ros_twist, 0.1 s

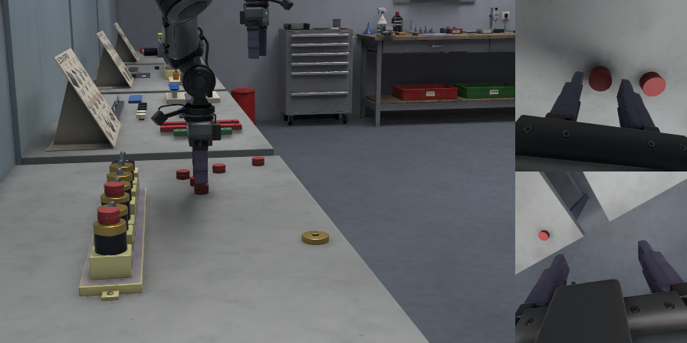R 348 -535 272, 0 0 -100, 0 -100 0, 94. L 376 -30 41, 0 0 -100, 34 -94 0, 46. Base. Camera -71 1508 415, 20 -95 -22, -98 -20 -1

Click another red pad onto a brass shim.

right_twist: {linear: {x: 0.000, y: 0.000, z: 0.000}, angular: {x: 0.00, y: 0.00, z: 0.00}}
right_gripper: {position: 0.094}
left_twist: {linear: {x: 0.000, y: 0.000, z: -0.068}, angular: {x: 0.00, y: 0.00, z: 0.00}}
left_gripper: {position: 0.006}
cmd_vel: {linear: {x: 0.000, y: 0.000}, angular: {z: 0.00}}
